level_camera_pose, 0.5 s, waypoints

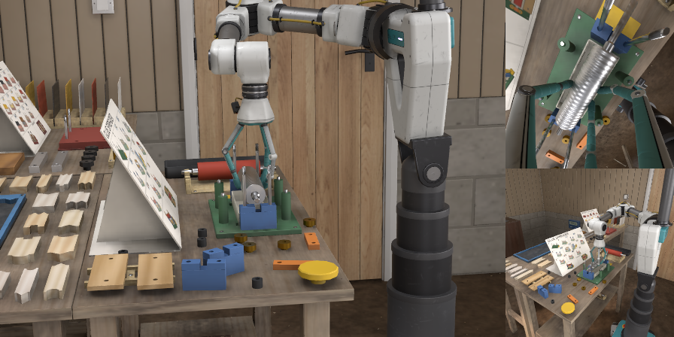R -2 504 1904, 0 100 -1, 100 0 9, 43, tips 0 -43 199, 16 13 197, -16 14 198. Base. Camera 588, -1 24 97, 100 2 0
R500626726500600499600500509043t500500500i500500500m500500500 B500500500

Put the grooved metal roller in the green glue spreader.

R500628726500600499600500509028t500534492i499479496m501478496
